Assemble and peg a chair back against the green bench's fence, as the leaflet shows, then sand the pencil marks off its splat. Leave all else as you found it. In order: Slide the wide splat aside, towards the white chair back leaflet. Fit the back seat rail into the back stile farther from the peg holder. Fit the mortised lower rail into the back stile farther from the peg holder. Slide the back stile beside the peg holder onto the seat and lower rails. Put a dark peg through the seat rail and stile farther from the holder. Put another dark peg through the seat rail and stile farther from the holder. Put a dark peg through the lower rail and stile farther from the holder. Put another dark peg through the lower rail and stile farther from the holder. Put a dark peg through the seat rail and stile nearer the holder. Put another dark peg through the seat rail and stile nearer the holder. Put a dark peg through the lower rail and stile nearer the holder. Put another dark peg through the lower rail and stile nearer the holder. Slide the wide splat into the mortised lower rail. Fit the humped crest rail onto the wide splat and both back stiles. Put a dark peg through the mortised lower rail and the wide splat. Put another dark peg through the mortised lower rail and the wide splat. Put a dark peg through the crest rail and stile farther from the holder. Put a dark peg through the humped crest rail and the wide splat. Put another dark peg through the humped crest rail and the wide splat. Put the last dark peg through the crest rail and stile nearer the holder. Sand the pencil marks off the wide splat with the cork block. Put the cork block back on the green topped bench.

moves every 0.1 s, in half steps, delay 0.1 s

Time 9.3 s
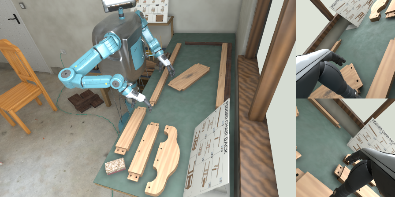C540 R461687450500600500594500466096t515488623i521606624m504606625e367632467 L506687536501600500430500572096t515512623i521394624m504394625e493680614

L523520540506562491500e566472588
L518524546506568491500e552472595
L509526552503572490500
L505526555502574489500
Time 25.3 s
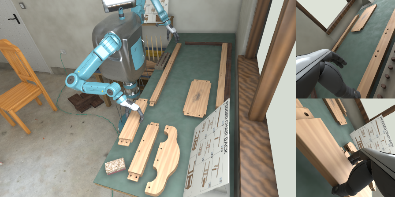C540 R451699443494596474597500476068t516506625i520589625m504589625e363652485 L529676649500600500429500570080t515500624i521405625m504405625e479571691

R590496566500472500500
R589496567500472500500t501545489i500470496
R587496566502472499500
R589496565502472499500
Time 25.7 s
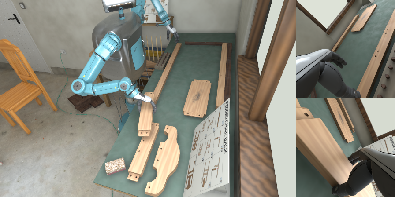C540 R470699456498596473600500495068t516506625i520589626m504589625e375656473 L529676649500600500429500570080t515500624i521405625m504405625e479571691

R589498565502472499500e588524463
R590498566500472500500
R589496567502472499500
R589496567502472499500
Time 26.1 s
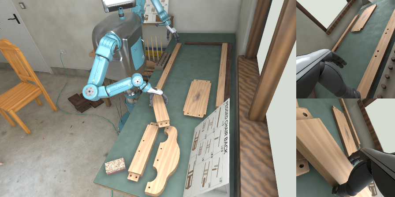C540 R490700470503596473599501515068t515506624i521589626m504590625e394661465 L529676649500600500429500570080t515500624i521405625m504405625e479571691

R590496566502470499500
R590496566502470499500
R590496566502472499500
R589496567500472497500
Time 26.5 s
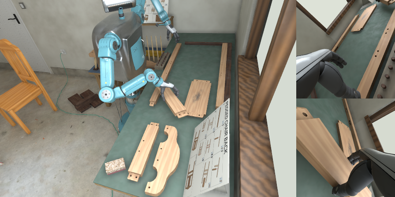C540 R509700484508596475593501536068t515506624i521589626m504590625e416668466 L529676649500600500429500570080t515500624i521405625m504405625e479571691

R589496567500472497500
R587496566502472499500
R586496564502474499500
R576496557502476499500
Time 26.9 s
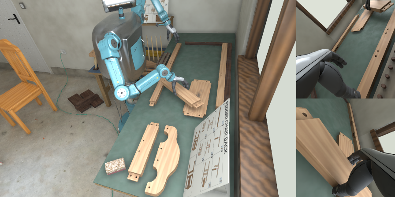C540 R528700497513596477584501554068t515506624i521589626m504590625e437671472 L529676649500600500429500570080t515500624i521405625m504405625e479571691

R561494545500480497500
R534494525
R511496509
R500498500502500499500
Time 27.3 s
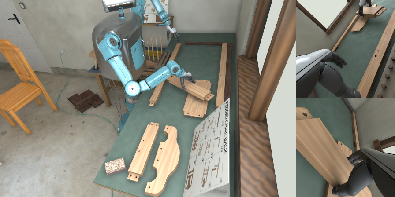C540 R541699507517596479576501565068t515506624i521589626m504590625e451670478 L529677649500600500429500570080t515500624i521405625m504405625e479571691

hold
hold
R498496501 B500500501
B500501508
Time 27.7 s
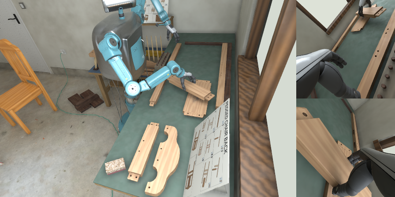C540 R541700507517596480576500565068t515506624i521589626m504590625e451670478 L529676649500600500429500570080t515500624i521405625m504405625e479571691

B500503520
B500505535
B501506548
B501507558
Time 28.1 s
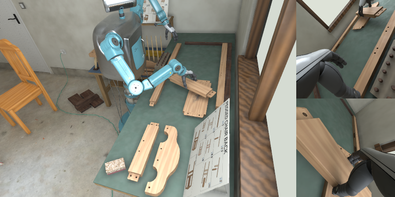C540 R546700515518597481572500569068t515506624i521589626m504590625e457670480 L525676656500600500425500566080t515500624i521405625m504405625e473571695

B501508565
B502509570
B502510571
B501510570
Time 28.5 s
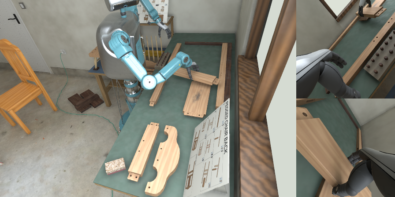C540 R558700542521597485557500582068t515506624i521589626m504590625e477670491 L510676677500600500413500550080t515500624i521405625m504405625e451571705

B501509565
B501507557
B501506547
B501504534
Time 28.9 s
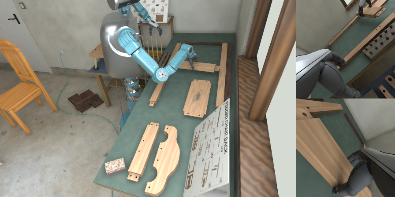C540 R564700573524596489540500592068t515506624i521589626m504590625e496670507 L491677695500600500405500532080t515500624i521405625m504405625e427571711

B500502520
hold
hold
hold
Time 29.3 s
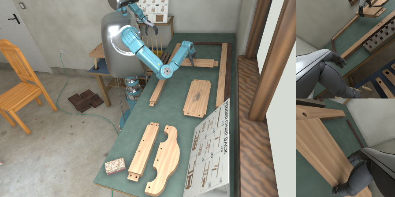C540 R565700584525596491533500594068t515506624i521589626m504590625e501670513 L483677700500600500403500525080t515500624i521405625m504405625e418571712

hold
hold
hold
hold
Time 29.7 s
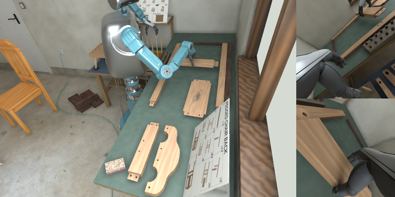C540 R565700583525596491533500594068t515506624i521589626m504590625e501670513 L484676700500600500403500525080t515500624i521405625m504405625e419571711

R513502530
R527508559
R534520574
R530532567
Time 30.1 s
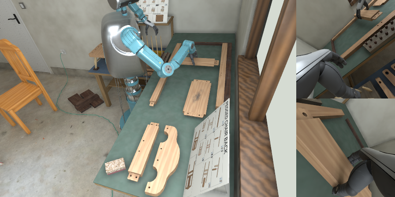C540 R569701591524597491533500594068t515506624i521589626m504590625e504669519 L483676700500600500403500525080t515500624i521405625m504405625e419571711

R520536542
R507534517
R501528504
R498522501
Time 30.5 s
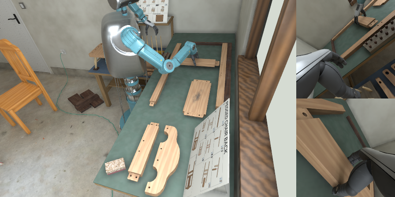C540 R572709599524597491533500594068t515506624i521589626m504590625e506669528 L484676700500600500403500525080t515500624i521405625m504405625e419571711

R500518500
R500516500
R502510499t503545490m501483497
R506502498
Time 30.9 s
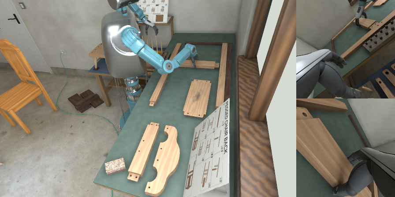C540 R573714599525597491533500594068t515506624i521589626m504590625e505670529 L484676700500600500403500525080t515500624i521405625m504405625e419571711

R506498498
hold
hold
hold
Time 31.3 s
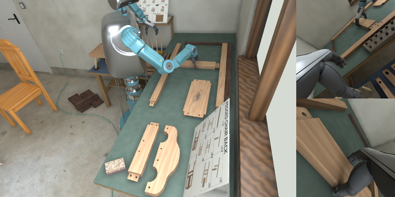C540 R574714598525597491533500594068t515506624i521589626m505590625e505670529 L484676700500600500403500525080t515500624i521405625m504405625e419571711

R502496499
R507496495
R511496495
R514496495
R520496493500502500500
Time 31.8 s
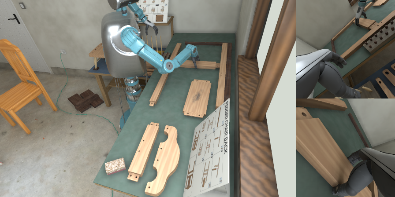C540 R575714598525597491533500594068t516506624i522589626m505590625e506669529 L483676700500600500403500525080t515500624i521405625m504405625e419571711

R526498489
R533498484
R539498480t500546489m498484498
R544498476
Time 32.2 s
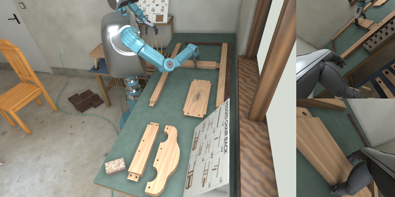C540 R576714599523597492533500595068t521506625i524589626m506589625e507668531 L483676700500600500403500525080t515500624i521405625m504405625e419571712

R544500476
R537500476
hold
R525500480
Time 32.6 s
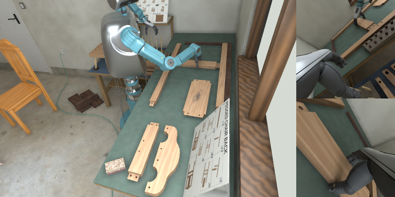C540 R580714598523597492532500595068t527507624i524590626m505589625e509666532 L483677700500600500403500525080t515500624i521405625m504405625e419571712

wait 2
R516502481
R507502485
R501502487
R494500492
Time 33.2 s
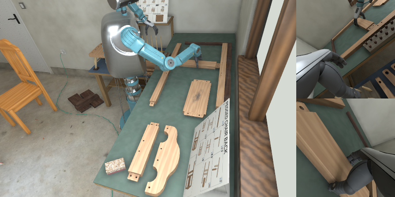C540 R580714598524597492533500595068t526507624i523590625m504590625e509666532 L483677700500600500403500525080t515500624i521405625m504405625e419571711

R489500495499504498500
R484500499t498545489
R479500505
R479498508
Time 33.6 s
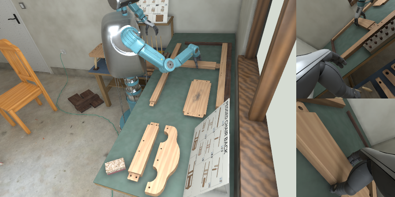C540 R578714597524597491534500594068t522507624i521590625m503590625e507668530 L484676700500600500403500525080t515500624i521405625m504405625e419571711

R486498505
hold
R498498501
Rt501545489
hold
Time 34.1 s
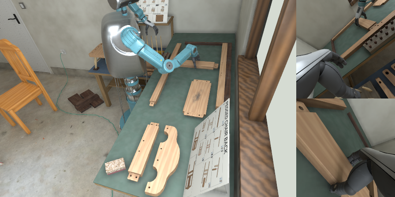C540 R575714598524597491535500594068t522507624i521590625m503590625e506669530 L483676700500600500403500525080t515500624i521405625m504405625e419571711

R502498503
R506498505
R509498509
R509498509
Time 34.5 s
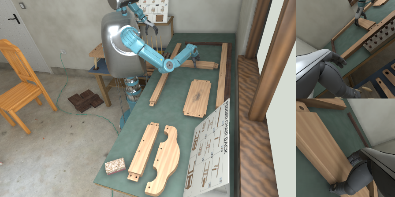C540 R575714599524597491534500594068t523507624i521590625m503590625e506669530 L483676700500600500403500525080t515500624i521405625m504405625e419571711

R510498508
R509498506
R506498505
hold
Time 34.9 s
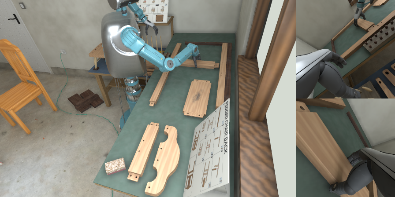C540 R577714600524597491534500594068t524507624i521590625m503590626e507668532 L483676700500600500403500525080t515500624i521405625m504405625e419571711

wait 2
R503498500
R507498503
R512498499
R514498495t501545489
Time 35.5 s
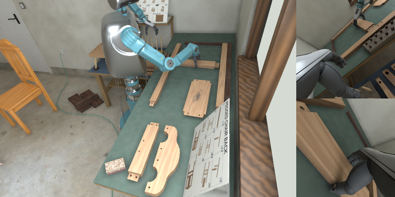C540 R578714601524597491534500594068t524507624i521590625m503590626e508667533 L483676700500600500403500525080t515500624i521405625m504405625e419571711

R518498490500498500500
R521498488
R525498483500496500500
R530500477500496497500
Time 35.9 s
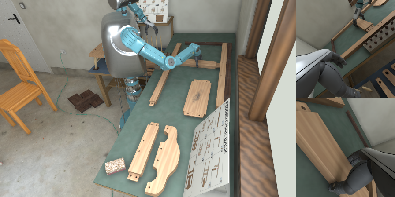C540 R581714600524597492533500594068t527507624i522590625m503589625e510665534 L483676700500600500403500525080t515500624i521405625m504405625e419571711

R537500472500498497500t494544489
R540500467498498497500t489544490
R536500468
hold
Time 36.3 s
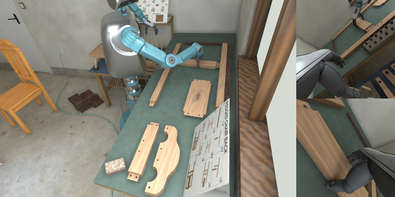C540 R584714599523597493528500596067t533509624i523591625m504589625e512663535 L483677701500600500403500525080t515500624i521405625m504405625e419571712

hold
R524502476
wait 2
R517502479
R510502479
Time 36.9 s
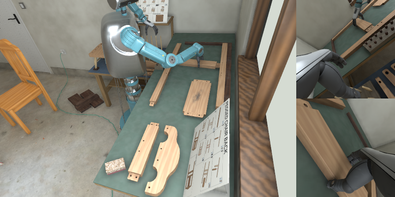C540 R584714598523597493527500596066t533510624i523592625m505590625e512663535 L483677700500600500403500525080t515500624i521405625m504405625e419571711

R503502483
R498502487
R496502491
R491502494
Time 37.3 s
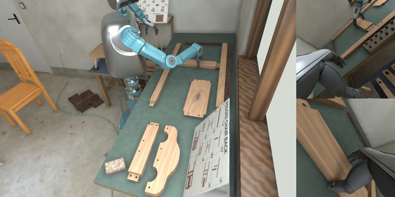C540 R582714598524597493528500596067t529509624i522592625m503591625e511664533 L483676700500600500403500525080t515500624i521405625m504405625e419571711

R486502498
R484500501t496543489i499468497
R488500504
R494500502
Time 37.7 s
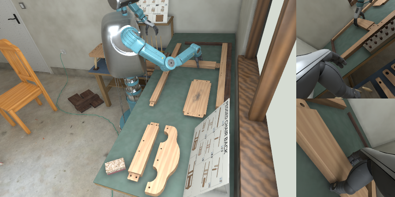C540 R580714597525597492530500596068t525508625i521591625m502591626e509666532 L484676700500600500403500525080t515500624i521405625m504405625e419571711

hold
Rt499543489
R498500501500500500500
R499500506
R500500510
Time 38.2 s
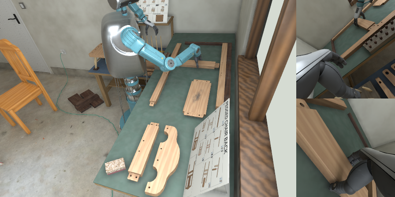C540 R580714598525597492529500596068t525508624i521591625m502591626e509666531 L483676700500600500403500525080t515500624i521405625m504405625e419571711

R500500510t500544489
hold
hold
hold
R504500502t501544489
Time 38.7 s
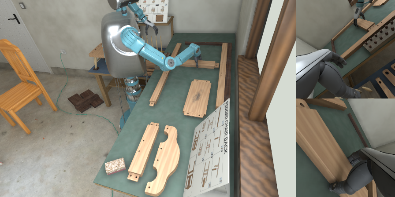C540 R579714599525597492529500596068t526508624i521591625m502590626e509666533 L483676700500600500403500525080t515500624i521405625m504405625e419571711

R508500501
R512500499
R517500496
R520500491500500500500
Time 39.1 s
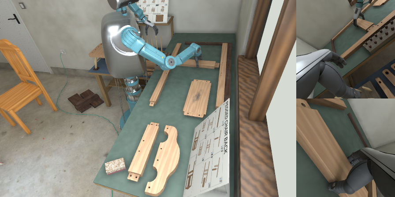C540 R581714599525597492529500596067t528508624i521591625m503590626e510665533 L483676700500600500403500525080t515500624i521405625m504405625e419571711

R522500487
R524500486500498500500
R529502482500498497500
R536502478
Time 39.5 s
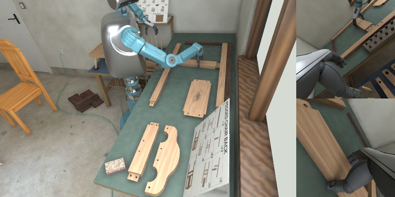C540 R584714598523597493527500596066t533508624i522591625m504589625e512663535 L483676700500600500403500525080t515500624i521405625m504405625e419571711

R539502472499500496500t487543490
hold
R526502477
hold
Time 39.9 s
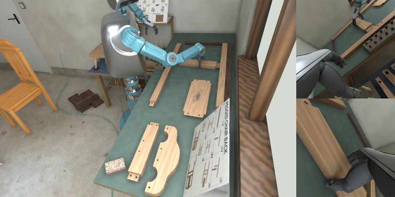C540 R586714598524597494524500597066t537509623i523591625m504589625e513661536 L483676700500600500403500525080t515500624i521405625m504405625e419571712

hold
R516502481498504497500
R509502484
R501502487
R495502489
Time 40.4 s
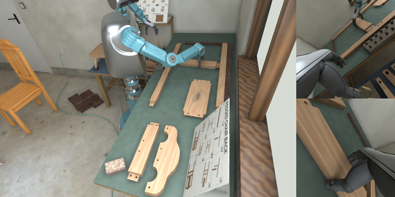C540 R585714598524597494525500597066t534509624i522591625m503589625e513661536 L483677700500600500403500525080t515500624i521405625m504405625e419571711

R490502492
R488502496
R484502501
R480500507t494543490
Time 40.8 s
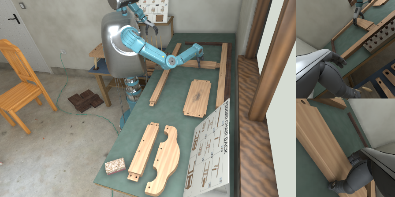C540 R583714597525597493527500596067t528509624i520591625m502590625e511664533 L484676700500600500403500525080t515500624i521405625m504405625e419571711

R485500506
Rt497543490
hold
hold
R500504500t498523497i500484500m501492499
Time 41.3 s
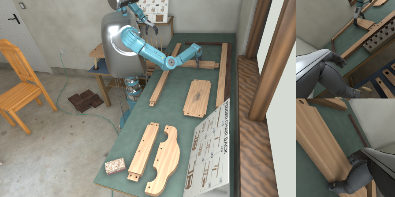C540 R581714598525597493527500596067t527508624i520591625m502590625e510665532 L483676700500600500403500525080t515500624i521405625m504405625e419571711

Rt499500500i500500501m500499500
Rt500499500i500501500m500501500
Rt500499500i500502500m500502500
Rt500499500i500502500m500502500
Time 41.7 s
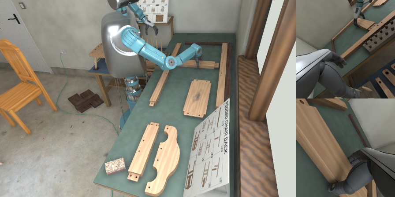C540 R581714598525597493526500596072t527505624i520592625m502591625e510665532 L483676700500600500403500525080t515500624i521405625m504405625e419571711

Rt500498500i500502500m500503500
Rt495491500i500508500m501508500
Rt492487500i501511499m502512500
Rt491490500i501508499m502509500
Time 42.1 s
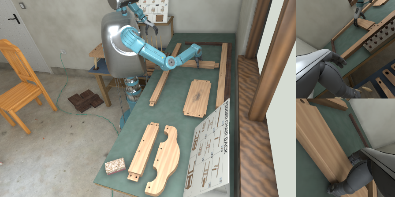C540 R581714598525597493526500596082t525500624i520599626m502597626e510665532 L483676700500600500403500525080t515500624i521405625m504405625e419571711

Rt493496500i501502500m501503500
R494500502500502500500t495501500i500498501m501498500
R483500507500506500500i500496501m500496500
R474500508500508500500t498501500i500495501
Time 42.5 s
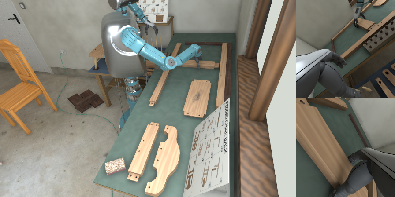C540 R580714598525597493527500596094t517494624i521603625m504602626e510665532 L483676700500600500403500525080t515500624i521405625m504405625e419571711

R472500509500508500500i500499500m500498500
R471502508500508500500i501503499
R472502509500508500500i501505497
R480500507500506500500i501505497
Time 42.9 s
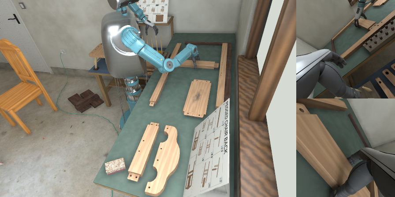C540 R574714600524597491533500594089t515494624i521598627m504599626e506669531 L483676700500600500403500525080t515500624i521405625m504405625e419571711

R491500504i500501498
Ri500499500
R500500500
Rt500506500i500491501m500495500
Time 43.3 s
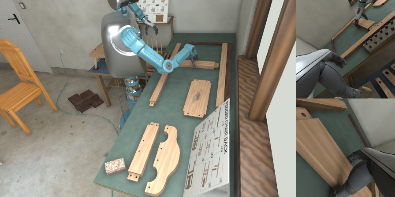C540 R572714601524597491535500594091t515494624i521600625m504599626e504670531 L483676700500600500403500525080t515500624i521405625m504405625e419571711

Rt500512500i500486501m500489500
Rt500512500i500487500m500489500
Rt500511500i500489500m500488500
Rt500501500i500501500
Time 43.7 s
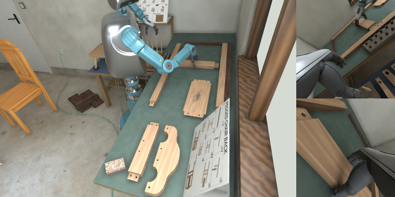C540 R572714601524597491535500594072t515502624i521589625m504590626e504670531 L483676700500600500403500525080t515500624i521405625m504405625e419571711

Rt500517500i500491500m500496499
Rt501534497i499480499m500492499
Rt503547491i499471496m501487497
hold
Rt503546490i499470495m500484497
R503500500500498500500
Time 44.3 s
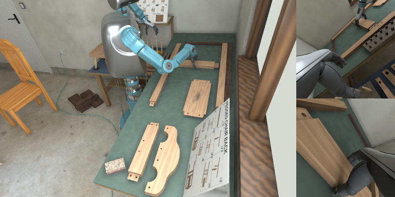C540 R572714601524597491535500594068t516505625i521588625m504589625e505670531 L483676700500600500403500525080t515500624i521405625m504405625e419571711

R503500500500496500500
R503500498
R503500498500496500500
hold
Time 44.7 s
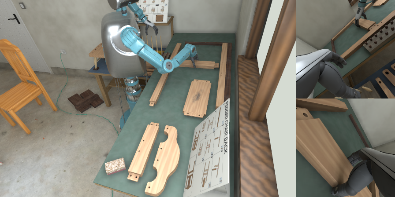C540 R573714600524597491533500594068t516505625i521588625m503589625e505670531 L483676700500600500403500525080t515500624i521405625m504405625e419571711

hold
hold
R503500500
R504500502
R508500504502498499500
